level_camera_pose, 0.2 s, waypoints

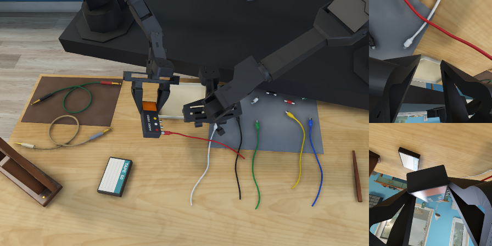R -157 699 506, -15 67 -72, 88 42 21, 43. L -5 745 494, -24 92 32, -96 -18 -20, 33. Camera 824, -7 83 55, 100 8 0
R461675376485567428588542521043 L499686374476592532404482480033

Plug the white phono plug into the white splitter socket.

R461675376485567428588542521039 L502689376493595530402488514033
